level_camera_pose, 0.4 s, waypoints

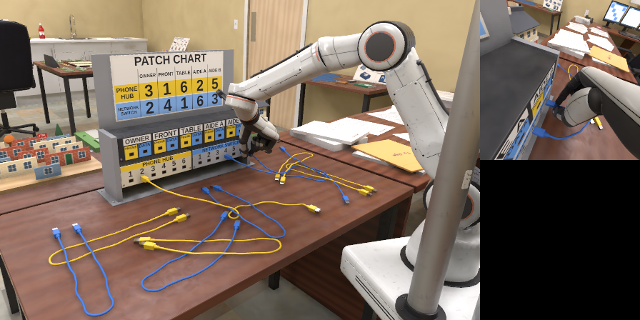R 41 441 1229, -23 93 28, 77 0 64, 0, tips 22 54 175, 24 81 176, 9 63 95, -14 59 86, -30 57 77. Base. Camera 508, 1 36 93, 100 -2 0
R510610557477593528577500564000t500500500i500500500m500500500r500500500l500500500 B500500500

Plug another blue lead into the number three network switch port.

R513601552477593527575500566023t500481502i498517501m499499509r500499508l500499506
